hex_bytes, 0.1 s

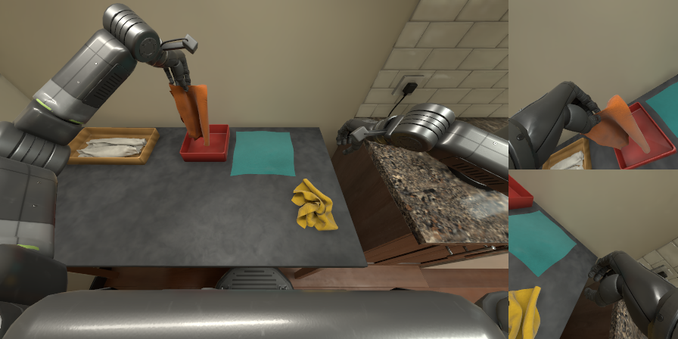R 287 391 387, -2 99 14, -13 -14 98, 22, tips 15 29 124, 21 65 125, 4 65 125, -13 65 122, -28 67 109. L -223 276 556, 0 98 21, -1 21 -98, 0, tips 15 -36 124, 21 -51 126, 2 -50 125, -13 -47 122, -28 -49 110. Base. Head 0 53. Camera 593, 0 80 60, 100 0 0

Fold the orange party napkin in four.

8037F77FA800800800C638008008008008008008008008008008008008008008007FE80A7F8800800800FFF800800800800800800800800800800800800800800800800800800800800
